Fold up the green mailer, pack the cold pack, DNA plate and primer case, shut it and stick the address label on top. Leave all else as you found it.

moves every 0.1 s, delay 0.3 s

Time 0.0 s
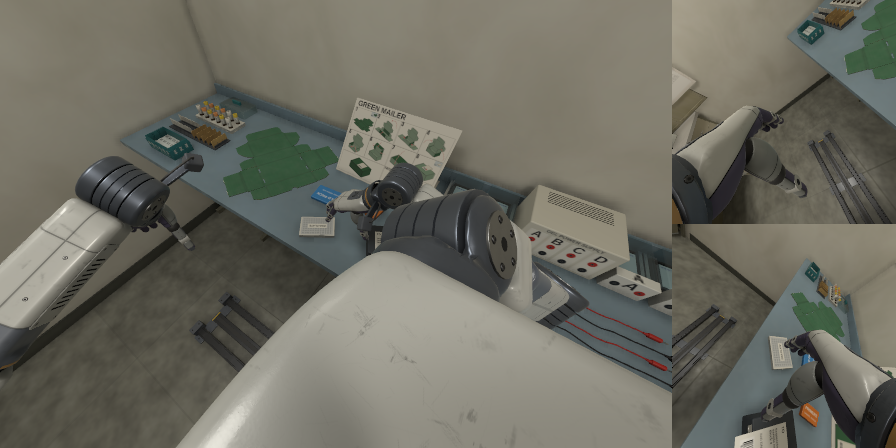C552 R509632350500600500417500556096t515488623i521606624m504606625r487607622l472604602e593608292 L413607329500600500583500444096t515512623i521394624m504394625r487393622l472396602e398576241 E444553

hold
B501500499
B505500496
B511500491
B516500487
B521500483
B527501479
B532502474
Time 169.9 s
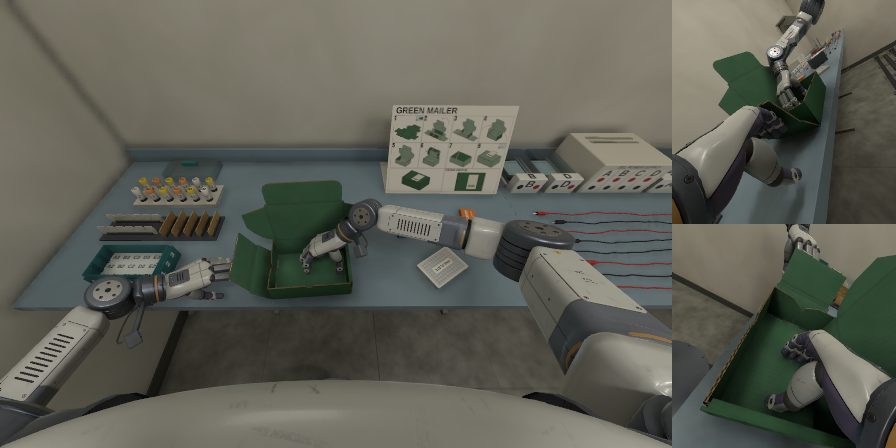C551 R492657334496597478400496503070t516503625i521589625m504589625r487590622l473591609e588593310 L433648319545587521423550460064t515493625i521413626m504416626r487411622l472410609e379604223 E500552

L510497508502507495500t500490500i500505500m500502500
Rt500499500 L510497508502506494500t501483499i500509499m500505499r500505500l500505500
L510497508502506493500t502474496i500514499m500508499l500503500
L510497508502507494500i500513498m500508499r500505500l500505500
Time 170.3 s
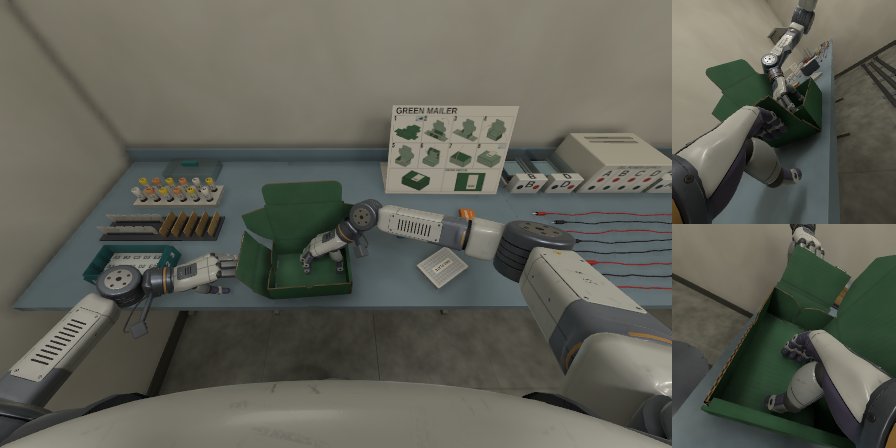C551 R492657334496597478400496503070t516504624i521589625m504590625r488590622l473591609e588593310 L436647321549585519420552469060t515491624i521414626m504418625r487415622l473414610e378605229 E500552

Rt499500500 L510497508501507494500t499508501i500499500m500498501
L512496509501508494500t498514503i500497501m500498501r500505500l500504500
L516495511501511493500m500496501
L519494512501513494500t500503500m500499501r500503500l500503500
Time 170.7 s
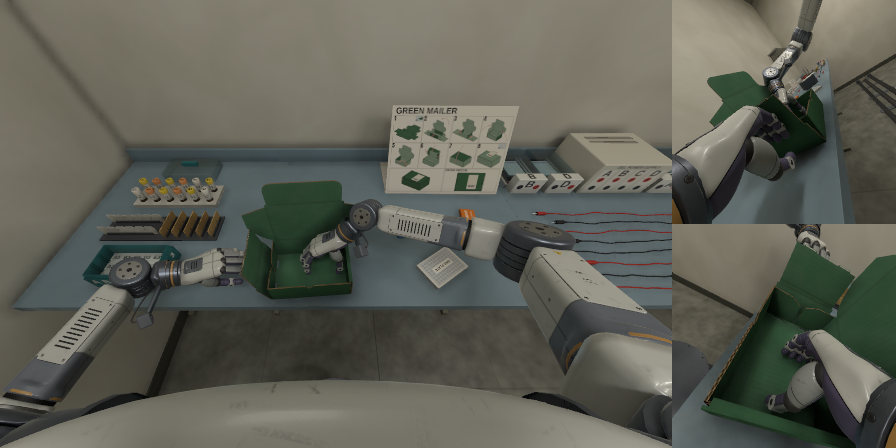C551 R492657334496597478400496503070t516504624i521589625m504590625r488590622l473591609e588593310 L441645324558580516423560479023t517467621i521429624m504428624r488420622l473419609e381610234 E500552

Rm500502502 L520494511501512495500
L522494509500508497500t500502500i500498500m500496501r500498500l500499500
L525494506500503500500r500498500
L525496504500500505500t500503501i500491501m500492501r500497500l500497500e499499508
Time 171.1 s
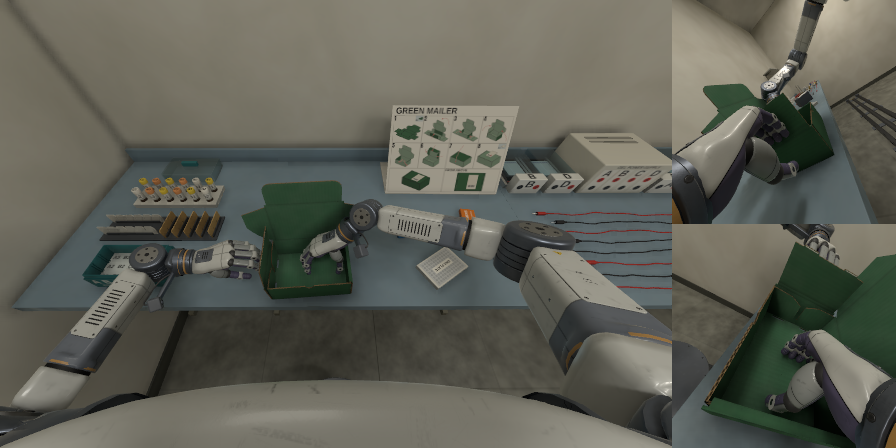C551 R492657334496597478400496504070t515504624i521589625m504590625r488590622l473591609e588593310 L447643326566574509426567490041t515481624i521425626m504425625r488424622l473422609e385615244 E500552

Rt499501500 L521500502499500512500t500502500i501490501m500492501e493493508
L515503502498500516500t500502500i501492500m500493501r500498500l500498500e489489510
L511503502498500518500i500498500e489488512
Rt499501500 L508503502498500518500t500503500m500495500r500498500l500497500
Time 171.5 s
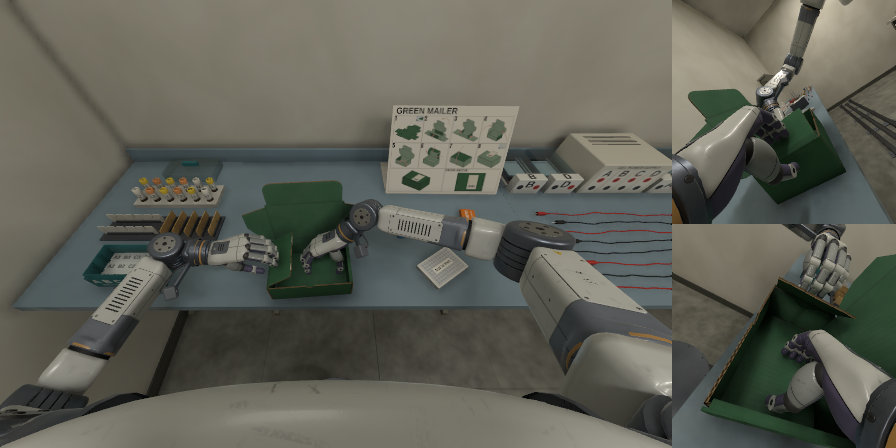C551 R492657334496597478400496504070t515504624i521589625m504590625r488590622l473591609e589593310 L457640329565576505424565495046t515484625i521423626m504423625r488422622l473420609e388617251 E500552

Rr499499500 L508502502499500518500m500496500r500498500
L507502502499499518500r500498500
L507503502498500518500m500499500
Rt499501501m501501503 L506505503498500519500t500501500i500499500m500502500r500498500l500499500
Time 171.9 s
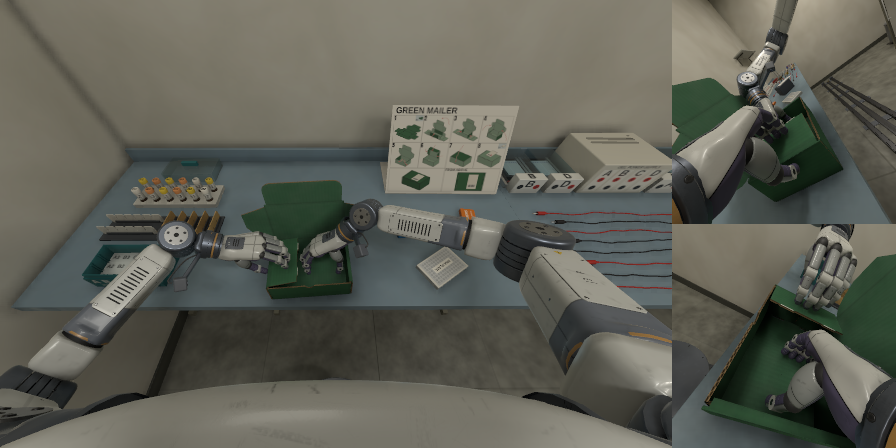C551 R492657334496597478400496504070t515504624i521589625m504590625r488590622l473591609e588593310 L461641329544590503410544495053t515486624i521419626m504417625r487420622l472418609e384612256 E500552

L506509503498500520500i500498500m500503500
L505511503499500518500t501498500i500501500m500501500r500501500l500501500
L502511502499500512500t501493500i500504500m500501500r500501500l500501500
Rt498501500 L499510502500500507500t501485498i500508499m500502499r500505500l500504500
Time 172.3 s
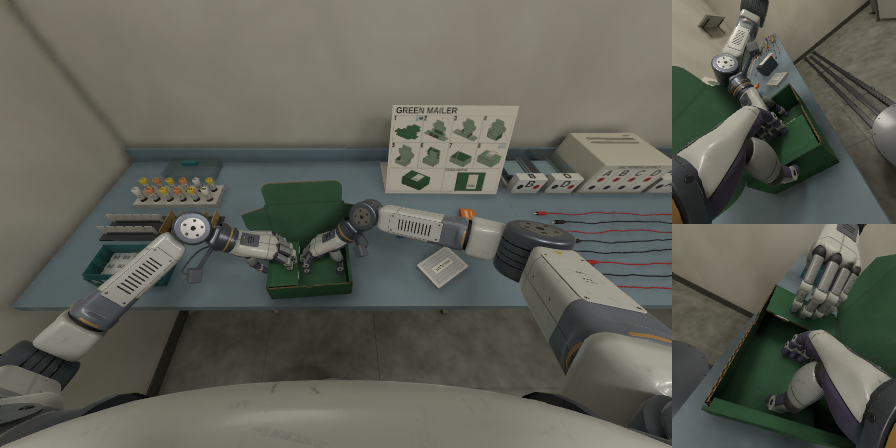C551 R492657334496597478400496503070t515504624i521589625m504590625r487590621l473591609e588593310 L463642329522598501403522494055t515487624i521419626m504415626r487419622l472417609e382608264 E500552

Rm500501502 L498511502500500505500t501478496i500511498m500504499
L498511501499500503500t502472494i500515498m500506499
L499511501499500501500t502476494i500512498
Rt498501499 L500511501t502478495
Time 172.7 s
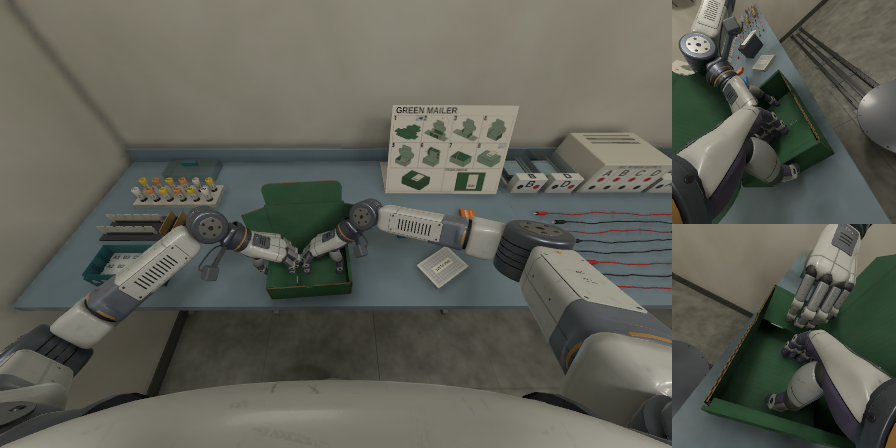C551 R492657334496597478400497504070t515504625i521589625m504590626r487590622l473591609e588593310 L463646329503600500400503494051t515484624i521420626m504417625r487419622l472418609e384608270 E500552

L501511501t502483496i499505499
Rt498502499r501500500 L501511501t501483496i499505499
L501510501t502478494i499510498m500506499r500504500l500504500
L500509501t502476493i500510498m500507499r500507500l500507500
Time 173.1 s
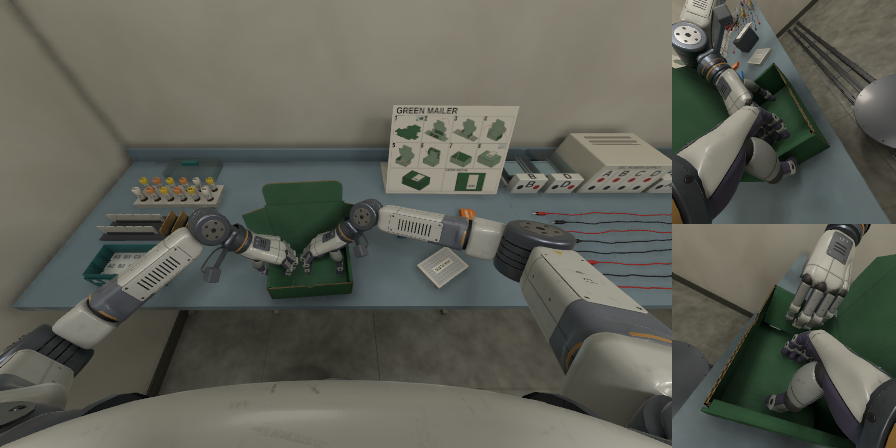C551 R493657334496597478400496504071t515503624i521589625m504589625r487590622l473591609e589593310 L461649329499600500400499493034t515475623i521430624m504423624r487423622l472420609e385608270 E500552

Rm501501502 L500508501t502475493i500509499m500507499r500507500l500508500
Rt498503501 L501508501i500508499m500504500r500505500l500506500
L501506501500500497500t502478493m500503500r500504500l500504500
L500506502500500496500i500509498
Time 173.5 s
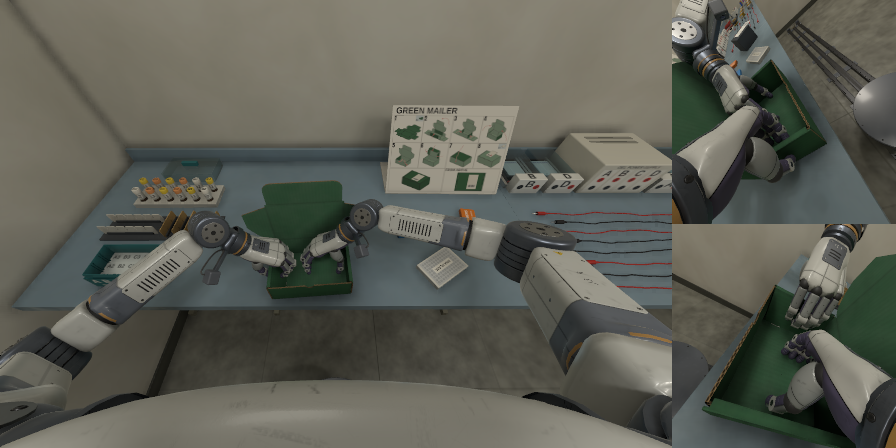C551 R493657334495597478400496504071t515503624i521589625m504590625r488590621l473591609e589593310 L460651329499600500400499493025t515471622i520435623m504428624r487426622l472424609e385608269 E500552

L499506502500500496500
L498506502500501496500t502481493i500510497
L497506502499500496500
L497506502499500497500i499513496m500501500
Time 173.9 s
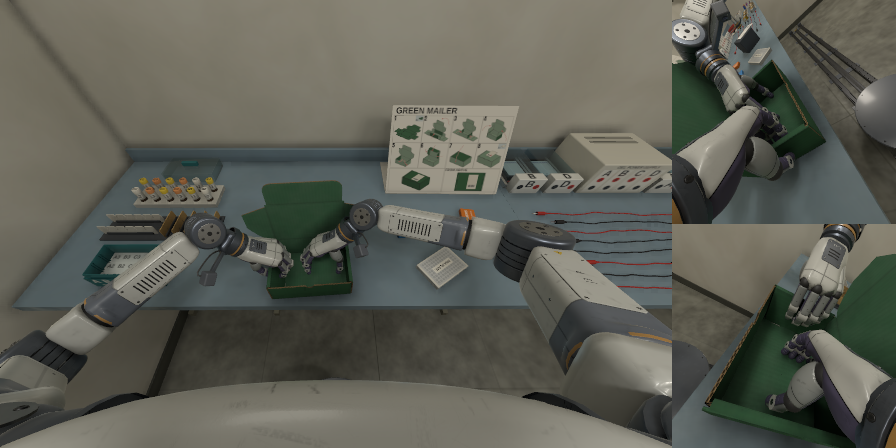C551 R493657335496597478400497504070t515504624i521589625m504590625r488590621l473591609e589593310 L459651329502600501400502493019t515467622i521435624m504432623r487432622l472430609e384608268 E500552

Lt502481494i499517495m500505499r500505499l500503500
Rm501500502 Li499518495m500506499
hold
hold
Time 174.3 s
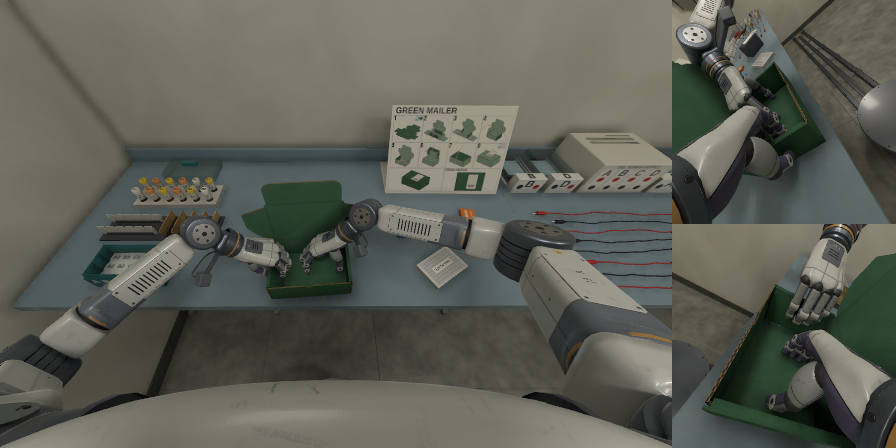C551 R492657334496597478400497504070t515505625i521589625m504590625r488590621l473591609e588593310 L458651329507600500400507493018t516465621i521433625m504431624r487432622l472430609e383608266 E500552

Rm501499503 Lt502480493r501504499
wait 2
L499504501500500496500
Rm501499502 L498502500500500492500
L498500500500500490500
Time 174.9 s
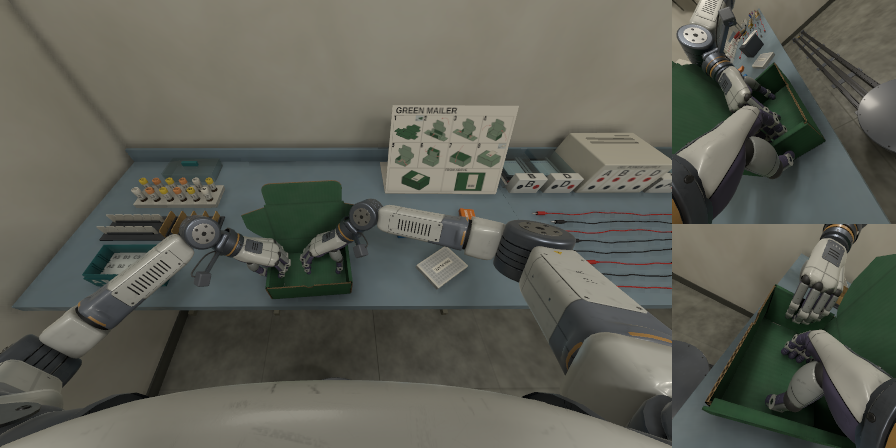C551 R492657334496597478400496504070t515504625i521589625m504590625r488590622l473591609e588593310 L458651329507600500400507493016t516465622i521434625m504433624r488434622l472433609e382608266 E500552

L499498500501500490500
Rm501499502 L499498500501500493500
L500499500t502478491i499519493m500506498l500503500
hold
